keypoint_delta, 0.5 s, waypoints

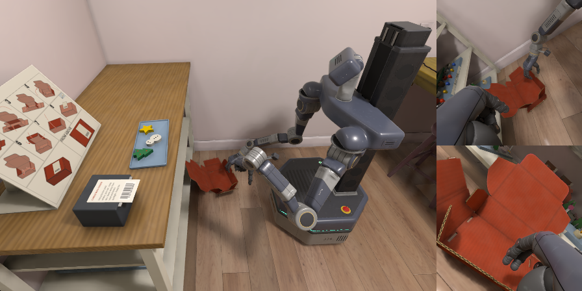R 81 1238 1244, -16 99 -5, -94 -16 -31, 42, tips 16 18 125, 24 75 125, 6 75 125, -10 40 66, -22 39 60. L 118 820 793, 0 100 0, 24 0 -97, 59, tips 15 5 124, 15 -94 127, 7 -44 74, -10 -40 66, -21 -39 59. Base. Camera 1310, -1 63 78, 100 2 0

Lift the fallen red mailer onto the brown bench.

R488535497484498494517503505t499509500i500490500m500490500r500500500l500500500 L500500500499500505501500496i499496499m500500500r500500500l500500499 B500500500
